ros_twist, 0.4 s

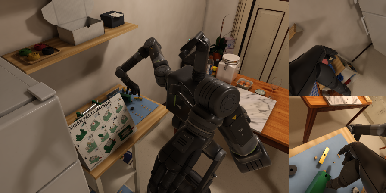R -20 -588 93, 5 -10 -99, -60 79 -10, 57, tips 15 -2 125, 15 96 126, 6 44 74, -10 40 66, -21 39 60. L 513 321 623, 0 0 -100, -100 0 0, 96, tips 15 12 123, 21 -106 124, 4 -106 125, -13 -107 122, -28 -104 102. Base. Camera 746 514 1090, -50 -62 -61, -77 63 -2

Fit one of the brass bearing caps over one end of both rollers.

right_twist: {linear: {x: -0.100, y: 0.004, z: -0.042}, angular: {x: 0.19, y: 0.10, z: 0.09}}
right_gripper: {position: 0.057}
right_thumb: {thumb_x: 0.000, thumb_y: 0.000, thumb_z: 0.000}
right_index: {index_x: 0.000, index_y: 0.000, index_z: 0.000}
right_middle: {middle_x: 0.000, middle_y: 0.000, middle_z: 0.000}
right_ring: {ring_x: 0.000, ring_y: 0.000, ring_z: 0.000}
right_little: {little_x: 0.000, little_y: 0.000, little_z: 0.000}
left_twist: {linear: {x: 0.000, y: 0.000, z: 0.000}, angular: {x: 0.00, y: 0.00, z: 0.00}}
left_gripper: {position: 0.096}
left_thumb: {thumb_x: 0.000, thumb_y: 0.000, thumb_z: 0.000}
left_index: {index_x: 0.000, index_y: 0.000, index_z: 0.000}
left_middle: {middle_x: 0.000, middle_y: 0.000, middle_z: 0.000}
left_ring: {ring_x: 0.000, ring_y: 0.000, ring_z: 0.000}
left_little: {little_x: 0.000, little_y: 0.000, little_z: 0.000}
cmd_vel: {linear: {x: 0.000, y: 0.000}, angular: {z: 0.000}}
